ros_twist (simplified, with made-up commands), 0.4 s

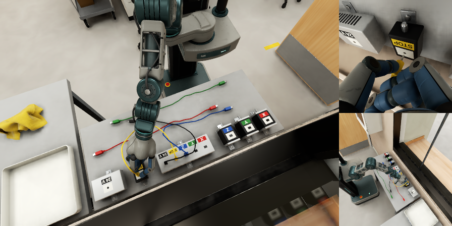R 628 -452 76, 60 -41 -69, 64 76 11, 7, tips 0 -5 156, -17 0 122, 0 21 159, 23 0 94. Base. Camera 692 -316 717, -38 7 -92, 27 96 -4

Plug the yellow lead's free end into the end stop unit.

twist: {linear: {x: -0.001, y: 0.000, z: -0.018}, angular: {x: 0.00, y: 0.00, z: 0.00}}
gripper: {position: 0.000}
thumb: {thumb_x: 0.000, thumb_y: 0.000, thumb_z: 0.000}
index: {index_x: 0.000, index_y: 0.000, index_z: 0.000}
middle: {middle_x: 0.000, middle_y: 0.000, middle_z: 0.000}
ring: {ring_x: 0.000, ring_y: 0.000, ring_z: 0.000}
cmd_vel: {linear: {x: 0.000, y: 0.000}, angular: {z: 0.000}}
